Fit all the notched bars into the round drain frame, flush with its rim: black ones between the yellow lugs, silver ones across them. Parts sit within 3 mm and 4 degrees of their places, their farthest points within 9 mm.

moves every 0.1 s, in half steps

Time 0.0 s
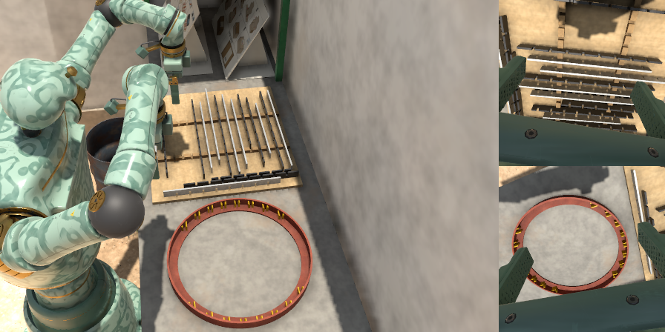C548 R455714449500600501494499600110e451672379 L458731534500600501494499600110e406697582

R498500499
B502495494
L498498499 B507484480
B512469461
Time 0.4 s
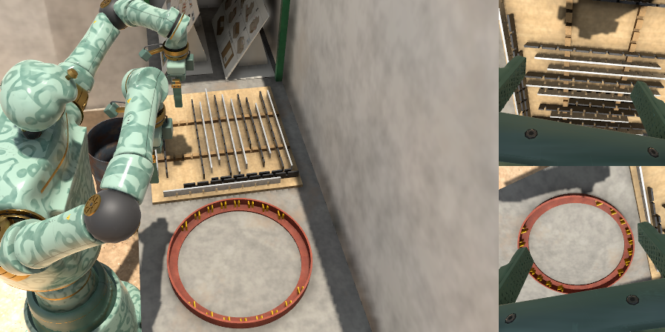C548 R456714446500600500497500600110e451672374 L460731531500600500496500600110e410697579

R506500487 B516457447
B518451440
B517454443
B513463453
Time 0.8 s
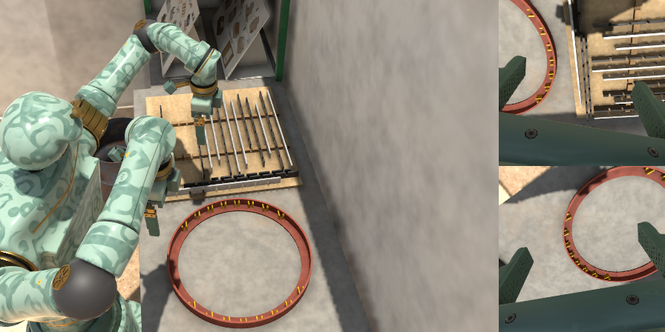C548 R463714407500600501515499599110e445672343 L482731490500600501514499599110e438697551

B508477471
hold
hold
hold
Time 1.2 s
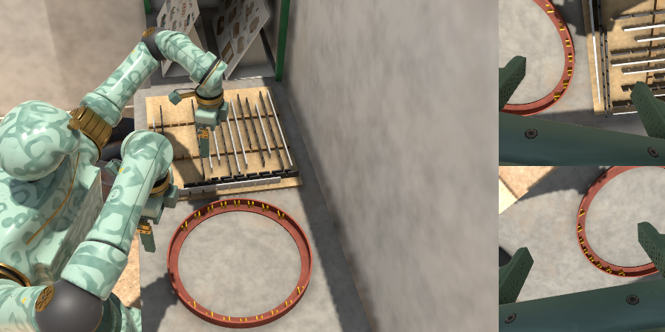C548 R463714401500600501518499598110e442672334 L485731483500600501517499598110e446697542

hold
hold
hold
hold
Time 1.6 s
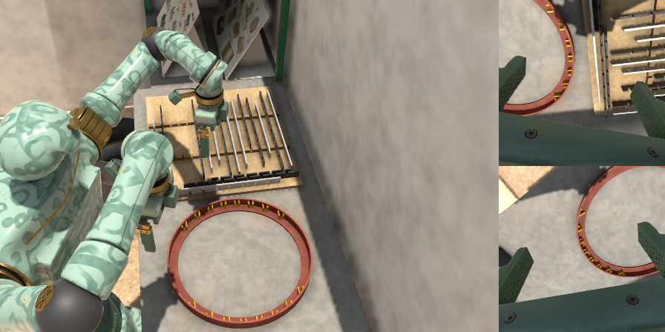C548 R463714401500600501518499598110e442672334 L485731483500600501517499598110e446697542

hold
hold
hold
hold
R497500501502500501500
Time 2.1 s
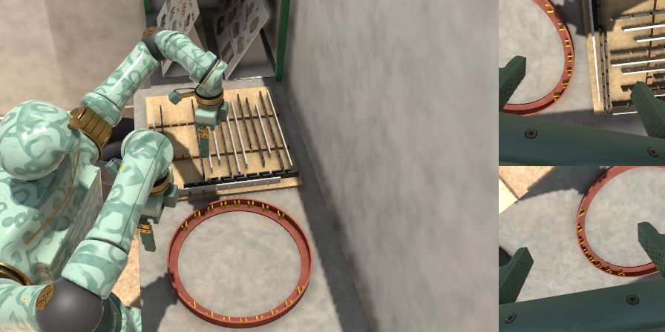C548 R463714401500600501518499598110e442672334 L485731483500600501517499598110e446697542

R496500505504500502500
R494502508507502503500e498500495
R492502514511504505500e496498494
R487500518516504507500e496502489
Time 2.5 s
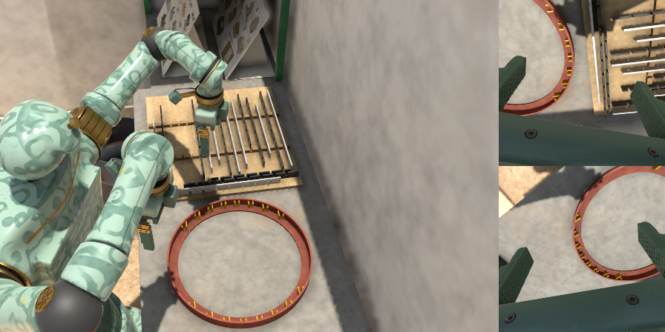C548 R462714403498600506519495598110e442672333 L485731483500600501517500598110e446697542

R485500524519504511500e499506488
R483500528525508513500e498506486
R481496533528510517500e497506483
R478490539533514519500e494506480
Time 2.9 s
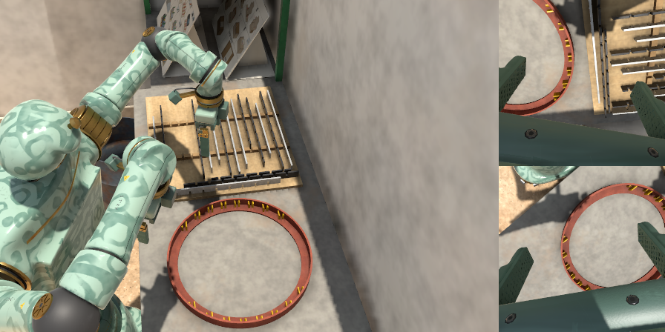C548 R458714409489597523525481595110e441673330 L485731483500600500517500599110e446697542

R476482544536516523500e495508478
R475474550541522527500e494510475
R479464552543526530500e494510475
R485454554547532536500e493512473
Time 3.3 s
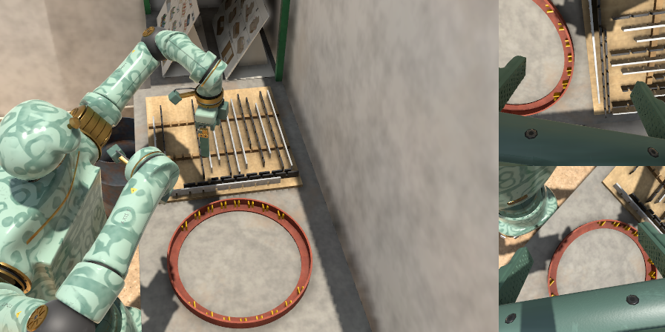C548 R454710418479586547541464584110e440675326 L485731483500600500517500598110e446697542

R492440553549538542500e493514473
R504428550551542547500e490514469
R520418544553548552500e490516469
R536412533553552559500e488516468
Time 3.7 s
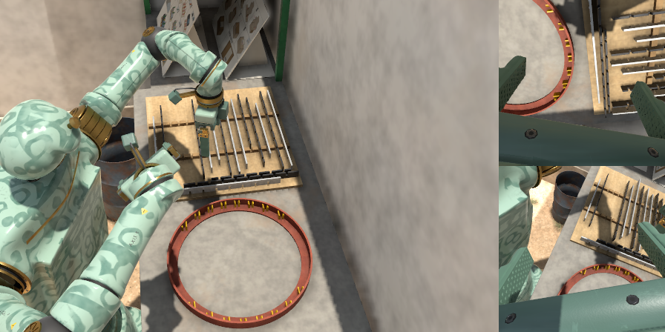C548 R454697428475556579573458553110e438677320 L485731483500600500517500599110e446697542

R552408521552556565500e486516467
R569406507552560571500e487516470
R586410490550562579500e487516470
R596422475549560586500e488516473
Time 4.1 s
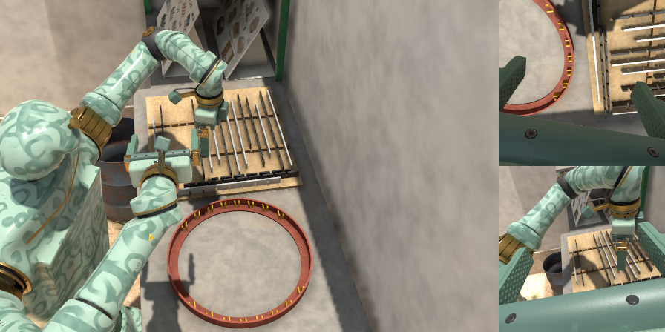C548 R466678432495515599599490507110e435680314 L485731483500600500517500599110e446697542

R603436460551560593500e488514477
R604456448549558596500
R599476439547554600500
R589498432547552600500
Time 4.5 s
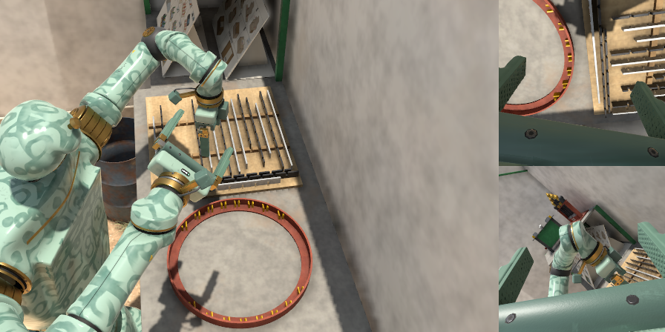C548 R490667421540491591571566475110e432682310 L485731483500600500517500599110e446697542

R577520429548550603500e491510485
R562542429545548601500e493512486
R547560429542548602500e493510486
R526576431537546598500e492508488
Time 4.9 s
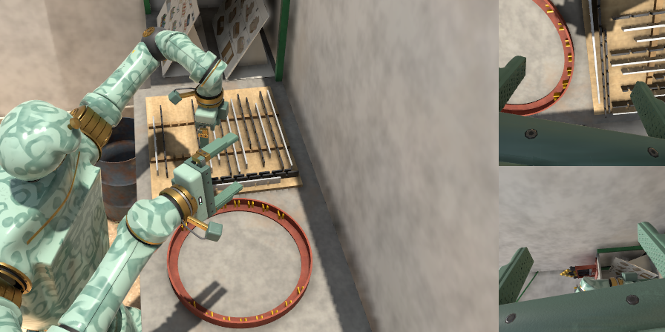C548 R503673409568503573509599487110e431684307 L485731483500600500517500598110e446697542

R504584436533544593500e490504489
R487592440527544591500e490504489
R470592445523542587500e491502491
R454588451516540582500e491504490
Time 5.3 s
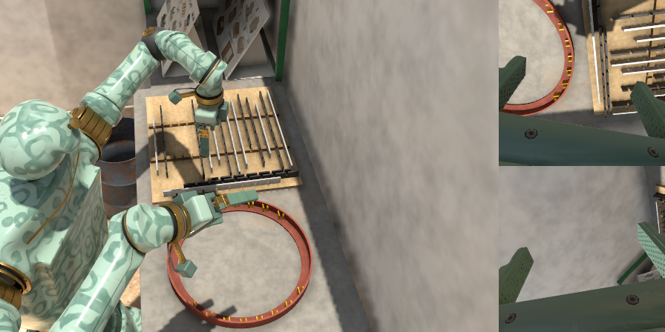C548 R502693394574543552441578520110e429685304 L485731483500600500517500599110e446697542

R442582454512536576500e492502494
R433570459507532569500e492504492
R429562464503530563500e494502495
R426552465500526559500e494502495
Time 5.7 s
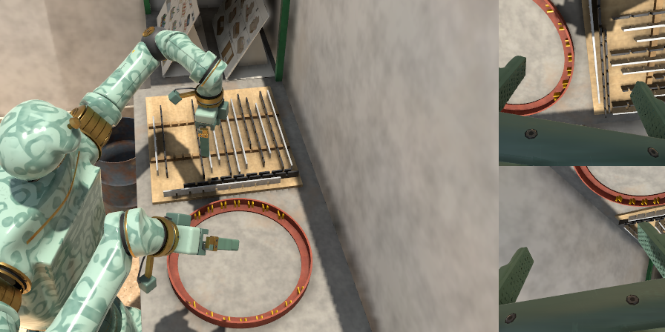C548 R489709385555573540418539542110e427686302 L485731483500600500517500598110e446697542

R427544467496524553500e495502496
R432532472495520546500e495500496
R437526474494516539500e497502497
R443520477493512534500e497502497
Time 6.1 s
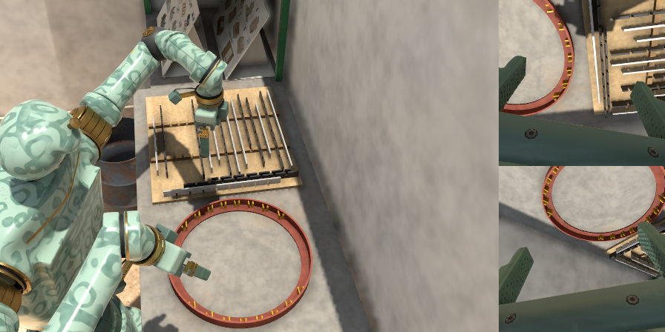C548 R475717379533589531417512554110e425687301 L485731483500600501517500598110e446697542

R448516479493510530500e496500498
R457510483494508524500e496500498
R466506487494506519500e497500497
R476502489496504514500
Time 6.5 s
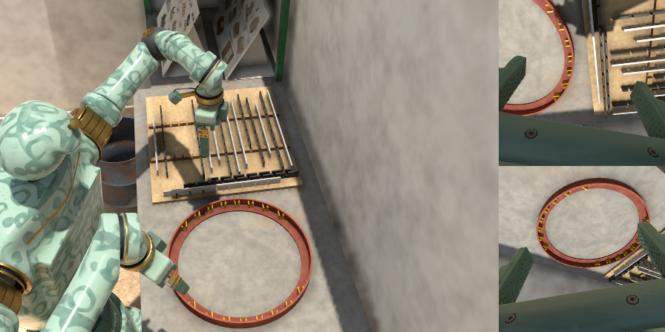C548 R466719375519595526419500558110e424687300 L485731483500600500517500598110e446697542

R484502493498504510500
R489502495
hold
hold
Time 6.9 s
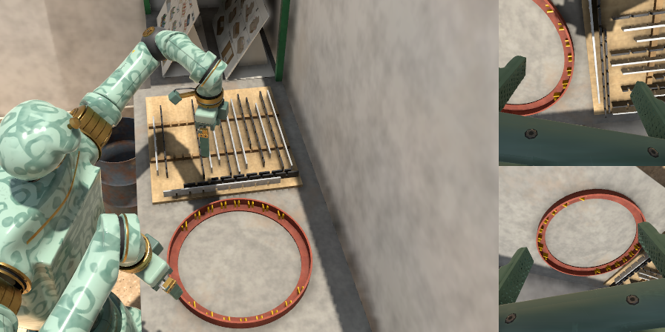C548 R463720374514596524420497560110e424687300 L485731483500600501517499598110e446697542

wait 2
L505500502498504499500
L515500507496510498500
L526500511495516498500
R499498502 L536502518495520498500
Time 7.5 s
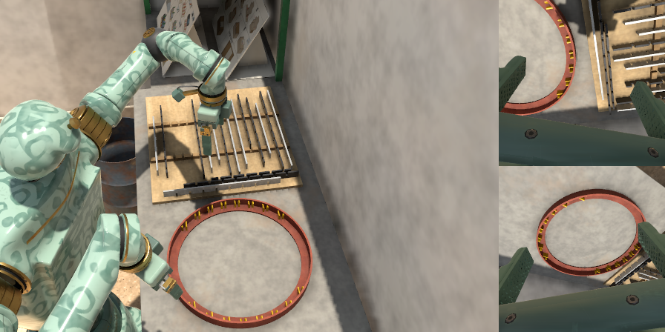C548 R463720374514596524420497560110e424687300 L488731484501600498524502597110e446699542

L544506524493524497500
L551508534492528494500
L557512545492534492500
L559516555495536491500
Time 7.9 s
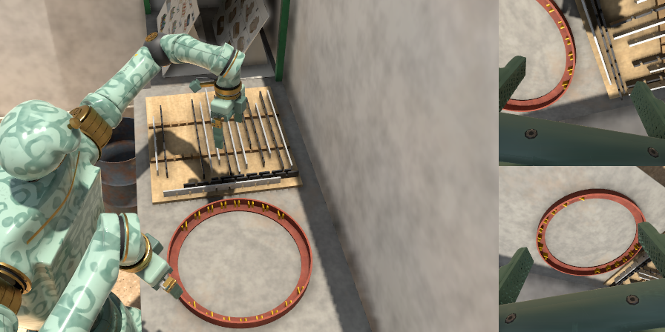C548 R463720374514596524420497560110e424687300 L498733491503600492543506590110e446703544

L560522566495538491500
L556526580498538490500
L553532593500540489500
L544538603502540490500
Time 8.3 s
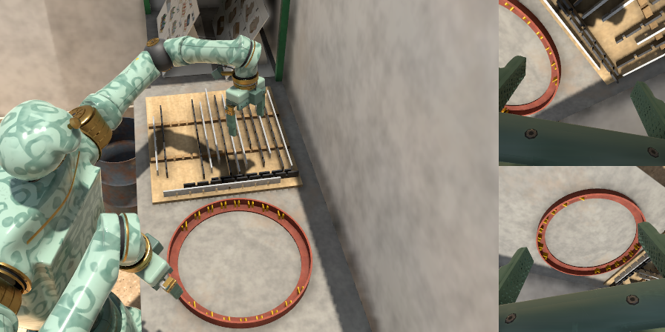C548 R463720374514596524420497560110e424687300 L510738507506599488567505574110e445709545

L534544611506540492500
L523546615508538492500
Re500500500 L512546619511538496500e487528510
L500544618512536499500e488526508
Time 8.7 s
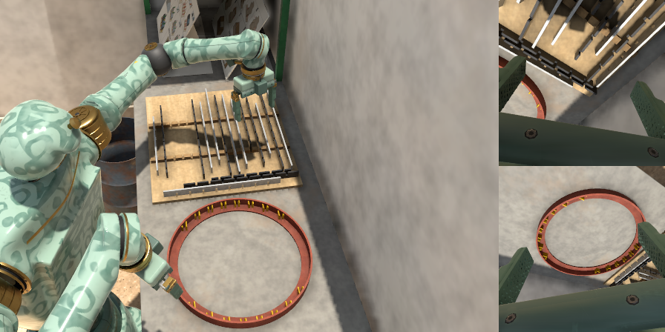C548 R463720374514596524420497560110e424687300 L516748531507599490585499552110e442715548

L491544614511534500500e485520509
L481540606510530502500e483516508
L477534597512526503500
L474528583510524502500
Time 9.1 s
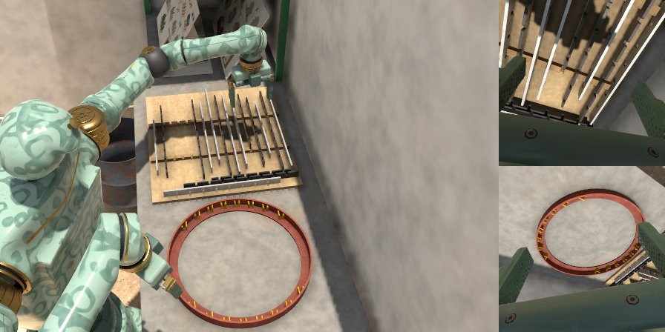C548 R463720374514596524420497560110e424687300 L513757553503600495595499531110e439718549

L476522568507520503500
L479518552506516505500
L485512535505510502500
L489506519504506502500
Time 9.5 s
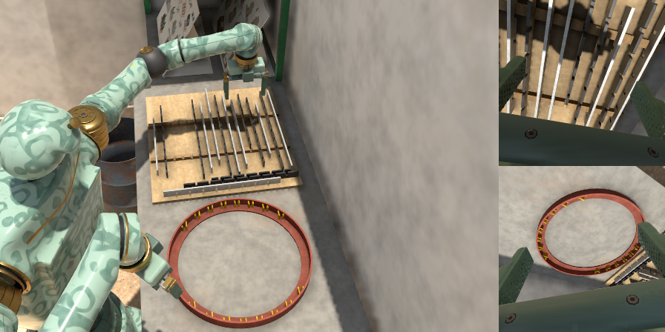C548 R463720374514596524420497560110e424687300 L509761564500600499598500520110e437719550

hold
hold
L500500500500498500460
L500510500500500500460
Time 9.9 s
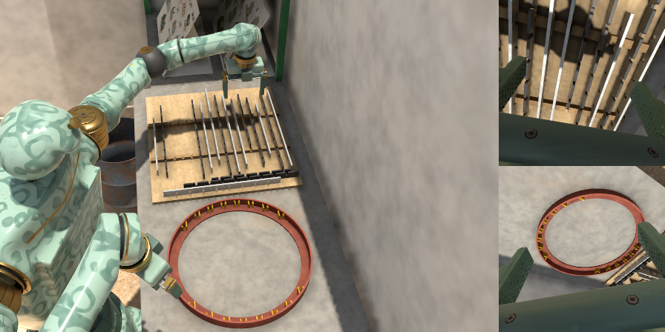C548 R463720374514596524420497560110e424687300 L508762566500600500598500519109e437719550

L500524500500500500460
L498544499500500500460
L498558499501498498460
L500552500501500498480
